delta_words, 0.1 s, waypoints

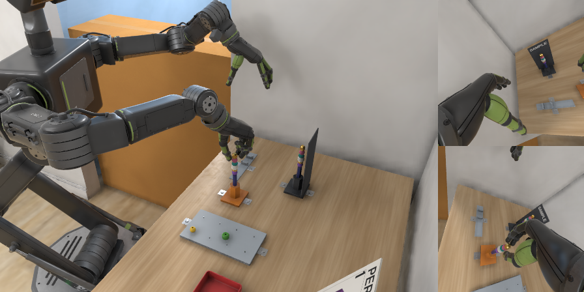R 37 577 823, 1 100 0, 86 -1 51, 18, tips 15 30 125, 24 63 125, 7 64 126, -10 40 66, -22 39 60. L 84 469 1042, 0 100 0, -99 0 14, 96, tips 15 12 123, 21 -106 124, 4 -106 125, -13 -107 122, -28 -104 102. Base. Camera 1515, -1 56 83, 100 1 0

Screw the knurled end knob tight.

R left 1 near 1 cw 1 close 11t500506500i500496500m500494500r500500499l500500500 L right 0 tipaway 0 B500500500
